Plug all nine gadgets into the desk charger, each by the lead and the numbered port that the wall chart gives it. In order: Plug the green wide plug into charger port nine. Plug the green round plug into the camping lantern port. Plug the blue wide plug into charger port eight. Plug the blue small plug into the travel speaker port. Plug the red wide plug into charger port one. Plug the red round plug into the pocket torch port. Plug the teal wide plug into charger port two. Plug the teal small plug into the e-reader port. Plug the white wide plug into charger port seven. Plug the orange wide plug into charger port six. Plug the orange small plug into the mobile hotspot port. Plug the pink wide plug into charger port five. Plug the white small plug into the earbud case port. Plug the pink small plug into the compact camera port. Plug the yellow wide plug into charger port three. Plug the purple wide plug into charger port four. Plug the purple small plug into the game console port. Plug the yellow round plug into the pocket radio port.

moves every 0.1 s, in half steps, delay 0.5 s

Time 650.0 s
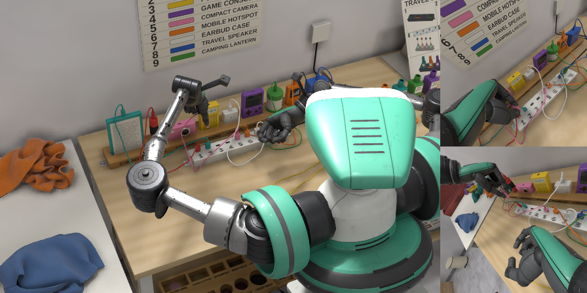C541 R536787577464539415428546552010t518529606i518565608m507543574r490540566l479539560e651752575 L490783603522597497518493402000t514462625i516444626m507456566r490458558l478459553e461746499

R484486474539484507500 L485532533503498503500
R487490480532486505500 L491528519
R491492484524490505500 L497522508t502488496i502511496r500500499
R493494490514494503500 L500514503t502491497i502508497
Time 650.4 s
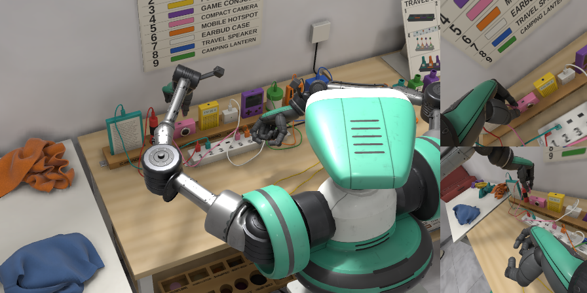C541 R532785572470562427418523553010t518529606i518565608m507543574r490540566l479539560e650747575 L475785618504600501539499408000t514462625i516444626m507455563r490457557l478458551e469744510

Lt501492498i501507498m500501502r500501501l501500501
L503502500m500501503r500501503l501501502
Lt501492498m500501503
Li501508497m500500503l500501502
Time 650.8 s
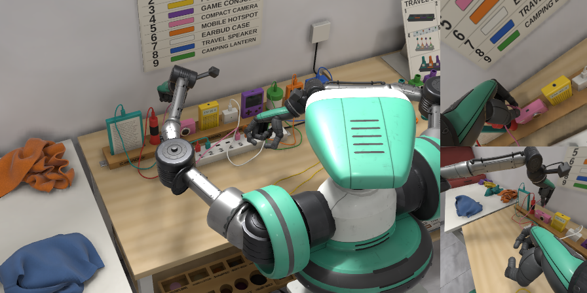C541 R529783568474579444412504547010t518529606i518565608m507543574r490540566l479539560e648743576 L471791625501600501541500409000t514462625i516444627m507455563r490457557l478458551e475747516

hold
hold
L501506499506486495500
L503514500512472489500
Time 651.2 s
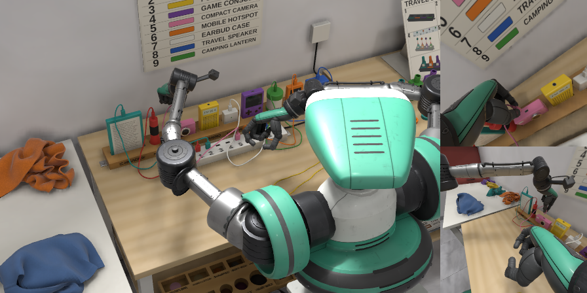C541 R528782567475582449410500544010t518529606i518565608m507543574r490540566l479539560e647743576 L470793626501600502541501409000t514462625i516443627m507456565r490458558l478459552e475748517

L503518500512474489500
L501518501
L503516500
L501514499
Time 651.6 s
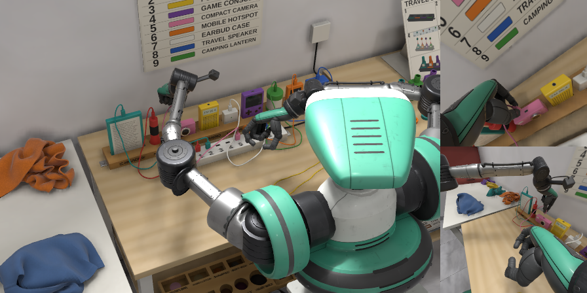C541 R528782567475582448410500545010t518529606i518565608m507543574r490540566l479539560e647743576 L471793626501600502541501409000t514462625i516444626m507456568r490458559l478460554e475748517

hold
hold
L500498500
hold
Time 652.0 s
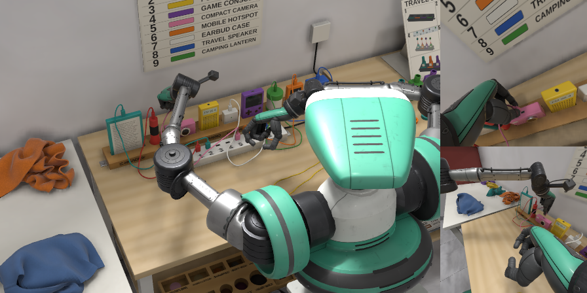C541 R528782567475582448410500545010t518529606i518565608m507543574r490540566l479539560e647743576 L471796626507599509554504416000t514462625i516444626m507456568r490458559l478460554e474750515

hold
L501502501501498504500
L501504501503498506500t502490497i502509497
L503506500501498504500m500500499e501494501
L500506500500498503500
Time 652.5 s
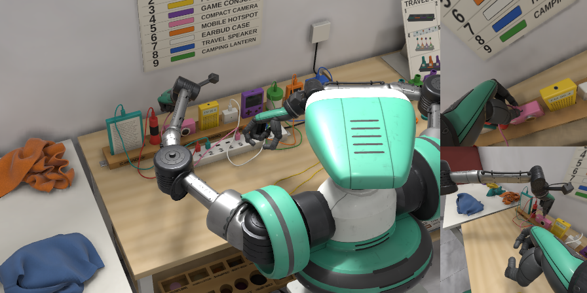C541 R528782567475582448410500545010t518529606i518565608m507543574r490540566l479539560e647743576 L471798626506599509554504416000t514462625i516444626m507456568r490458559l478460554e474751515

L500506500500498500500l501499499
L500510500500498500500m500500499r500500499
L499508499500496500500
R500500500 L501510499t501490497i501510497
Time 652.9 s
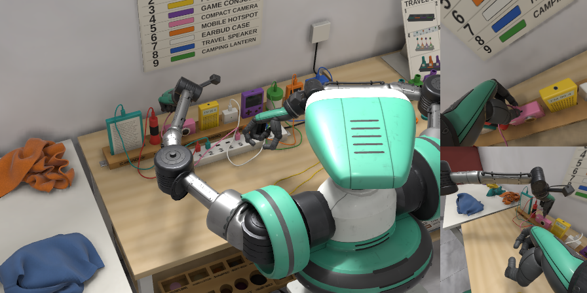C541 R528782567475582448410500545010t518529606i518565608m507543574r490540566l479539560e647743576 L471799626504599510555506416000t514462625i516444626m507456568r490458559l478460554e474751515

Lt502489496i501512496m500500499r500500499
L500510500t502487496i501513496m500499498r500499498l500500499
Lt502487496i502515495m500499498
Lt503485495i503516494m500500498l500499499
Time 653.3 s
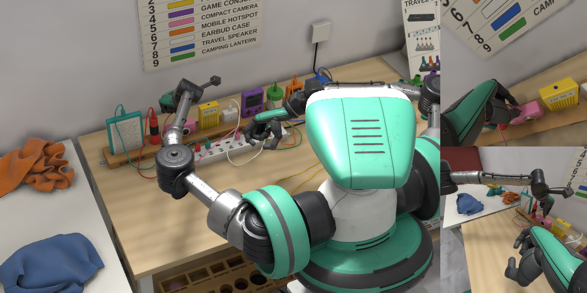C541 R528782567475582448410500545010t518529606i518565608m507543574r490540566l479539560e647743576 L471800627503599510556506417000t514461625i517443626m507456566r490458559l479459553e474750515

Lt503484494i503517493r500500499l500499499
Li503517494m500500499
Lt503481493i503520492
L500510497500504500500t504476490i504525489
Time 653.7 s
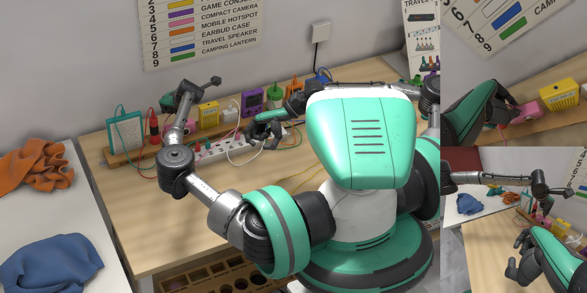C541 R528782567475582449410500545010t518529606i518565608m507543574r490540566l479539560e647743576 L471800626503599510557507418000t514461625i516443626m507455565r490457557l478459552e475750516

L500510497503508500500i505526488
L500514497503504500500t505476490
L500516500501496499500
L500518500499492499500
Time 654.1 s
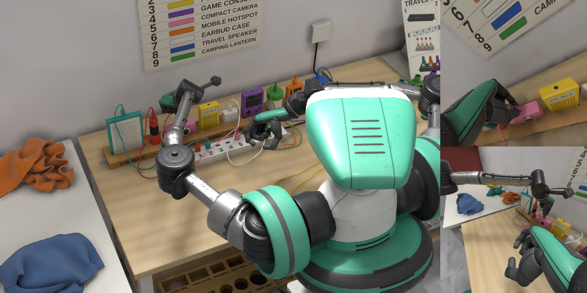C541 R528782567475582448410500545010t518529606i518565608m507543574r490540566l479539560e647743576 L471800626503599510557507418000t514460625i516443626m507455563r490457556l478458551e475750516

L501520499
L501520499497498500500
hold
hold
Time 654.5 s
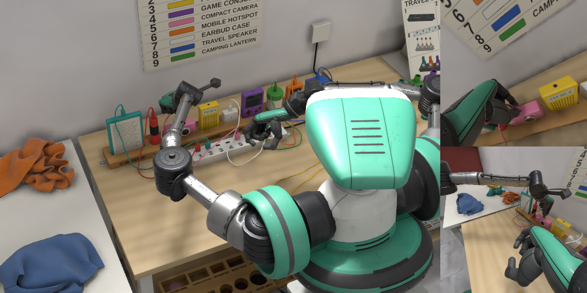C541 R528782567475582449410500545010t518529606i518565608m507543574r490540566l479539560e647743576 L471800626503599512555509417000t513460624i516444626m507455563r490457556l478458551e473751514

L501520501497498500500t506473488i505528486
Lt507471487i506530485
L501524499
L501526499t507471486
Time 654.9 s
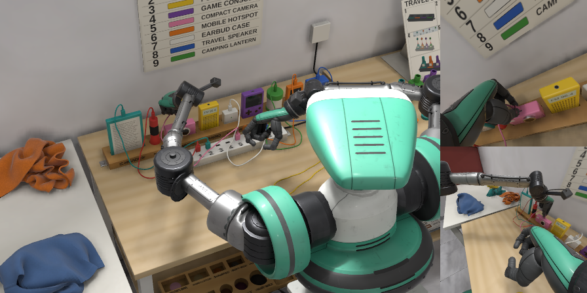C541 R528782567475582449410500545010t518529606i518565608m507543574r490540566l479539560e647743576 L471801626503599512558508419000t513460624i516444626m507455563r490457556l478458551e473751515

L501528499
L503532500t505471486i506531485
L503534500
L501536501
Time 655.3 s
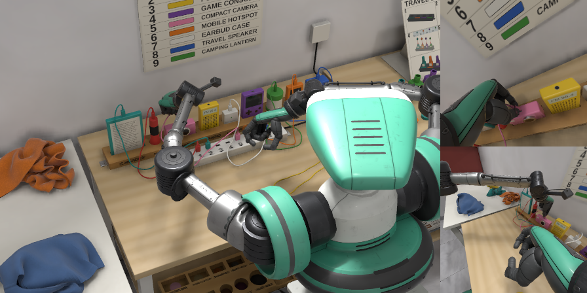C541 R529782567475582449410500545010t518529606i518565608m507543574r490540566l479539560e647743576 L471801626503599512558508419000t513460624i516444626m507455563r490457556l478458551e474751515

hold
hold
hold
hold
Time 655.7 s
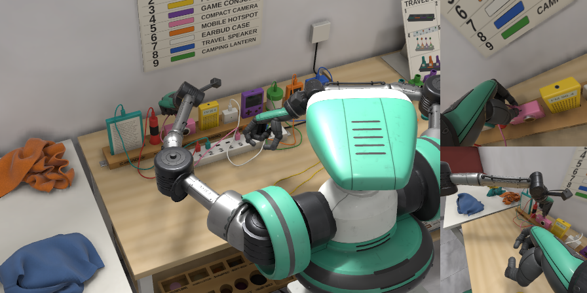C541 R529782567475582449410500545010t518529606i518565608m507543574r490540566l479539560e647743576 L471802626503599512558508419000t511458624i516443626m507455563r490457556l478458551e474751515

L503514500t509475489i505529486
L503508500t508479492i504525489
Lt508482494i504522491
Lt508484495i503520492
Lt507485495i503518493
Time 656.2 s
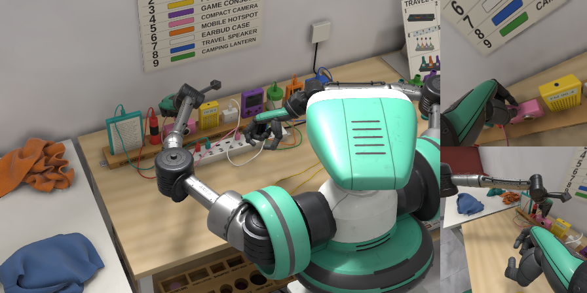C541 R529782567475582449410500545010t518529606i518565608m507543574r490540566l479539560e647743576 L471803626503599512559508419000t509458623i516444627m507455563r490457556l478458551e474752515

Lt507486496i503517494
Rt500498500i500502500 L504508502t506487496i501516494
R503502506497502500500 L504502502t506488496i502515495
R505504509492504500500 L504494502i502515495
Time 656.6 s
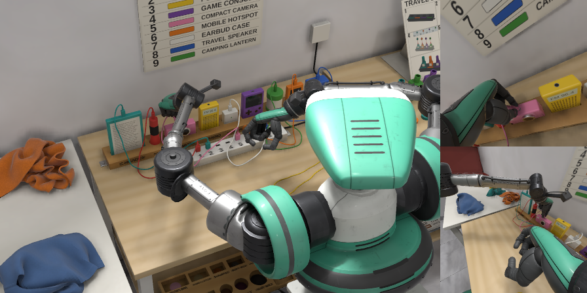C541 R528782567475582448410500545010t518529606i518565608m507543574r490540566l479539560e647743576 L471803626503599512559508419000t509459624i516444626m507455563r490457556l478458551e474752515

R511506515485506498500 L503478500
R515508519479508495500 L501460501i503514495
R519508523473510495500 L500442500t505491498i502511497
R523512525469512493500 L501436499t505494499i501508498m500500501r500500501l501501501e499468499
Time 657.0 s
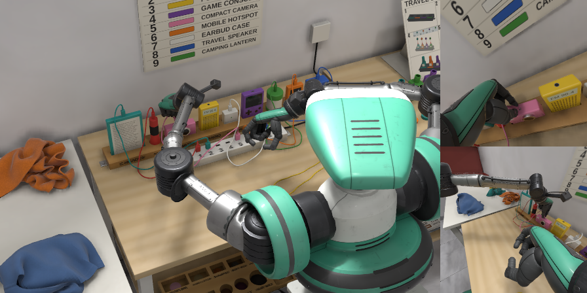C541 R528782567475582449410500545012t518528606i518566608m507543574r490540566l479539560e647743576 L471803626503599512559508419000t509459624i516443627m507455563r490457556l478458551e474752515

R523514528468514495500 L503438494m500501503r500501502l501501502
R523514528468514495500e510512496 L503442489t504492498r500501502
R523512528468514495500 L509450475i501507497m500501503r500501502l500501502
R523512528468512492500 L517458460
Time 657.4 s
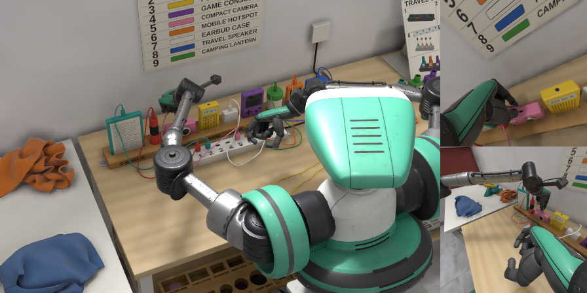C541 R531783570474576441413508548013t518527606i518567608m507543574r490540566l479539560e649745576 L471797626503599511558508419000t510460624i517444627m507455563r490457556l478458551e474750515

R522512526466512493500 L530472445500504497500
R522512526468512495500 L541484435499508496500t502490497i501509497
R525514526468514495500 L551494434497514491500i501510497m500499499r500499499l501499499
R525514526468514492500 L560498439495520488500t502489496i501511496m500499498e470498456
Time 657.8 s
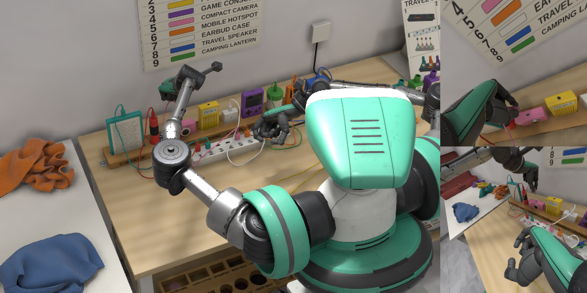C541 R535785575470562427418523553013t518527606i518567608m507543574r490540566l479539560e651748575 L472785625503599511558508419000t511461625i516443627m507456566r490458558l479459553e473745514

R525514526468514492500 L567504443493528487500t504488496i502513496m500500497r500499498l500499498e476500462
R523514525468512495500 L573504446494532484500t504488496m500500497r500499498e480504467
R525514526468512495500 L574508448494534481500i502513496
R522514526468514495500 L574506448494534481500m500499499r499500498l500499499
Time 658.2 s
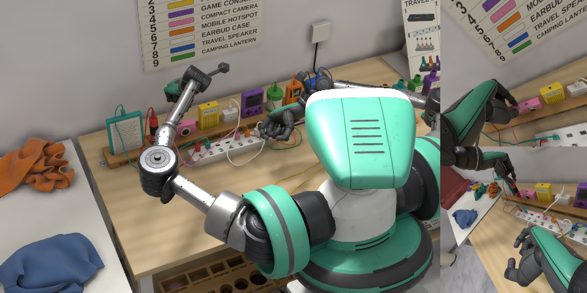C541 R539787580466546418425539553013t518527606i518567608m507543574r490540566l479539560e653751574 L479780613505599512556507417000t510460625i516443626m507456567r490459559l478460554e466743506

R523514525468514495500 L574508448492534483500
R522512523469512493500 L574506450494534484500
R518510519470512495500 L575508449494534481500
R510510507473510495500 L574508450494534481500
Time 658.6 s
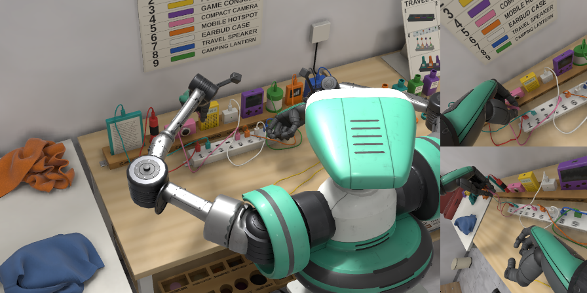C541 R544789586459528413432554549013t518527606i518567608m507543574r490540566l479539560e654754573 L493780602516599506539500408000t509460624i517444626m507456564r490457557l478459552e460743498

R496506490479508495500 L573508449494532481500e496510490
R481500474486506497500 L574506450494532484500e497508494
R472496461 L567506454495530486500e500510500
R469494458 L557506461495526486500e501514501
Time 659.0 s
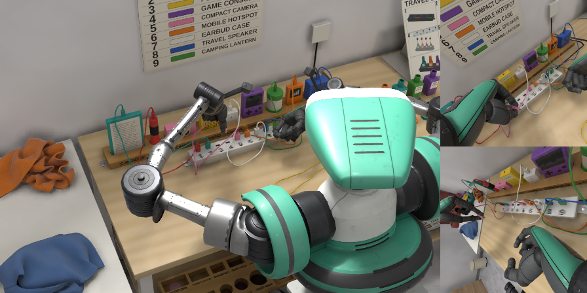C541 R548791591452510413439567542013t518527606i518567608m507543574r490540566l479539560e655757573 L508782591527596497516493402000t509460624i517444626m507455563r489457556l478458551e458746493

R473494468e497504500 L539504472496518490500
R482496478 L526502481499512493500t505489497i501511497
R492500488 L516502491499506496500t505493498i500507498r500500501l501501500
Lt505494499m500501502r500500502l501501502
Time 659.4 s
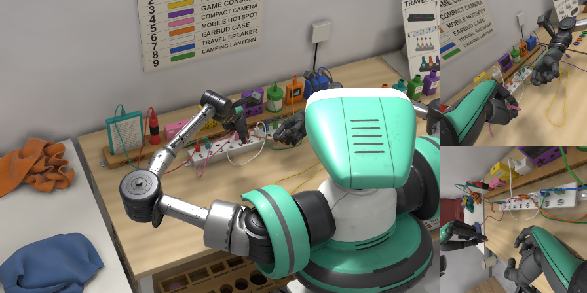C541 R546792588447500415443574535013t518527606i518567608m507543574r490540566l479539560e655758572 L523783580536592486493488401000t509460624i517444626m507455563r489457556l478458551e457748491

Lm500501503r500501503
Lt505493498m500501503l501501502
Li501507498m500500502r500501502
hold
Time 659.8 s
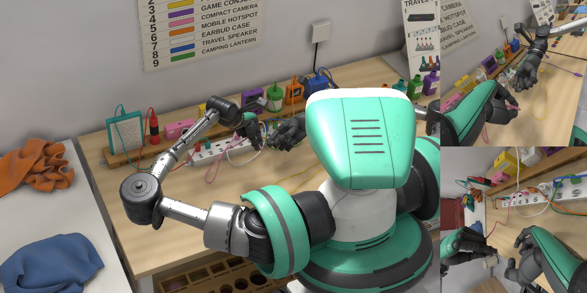C541 R542791582447500415443574535013t518527606i518567608m507543574r490540566l479539560e654759572 L531784575539590480481487403000t509460624i517443627m507455563r489457556l478458551e457750491

hold
R501500501
hold
hold
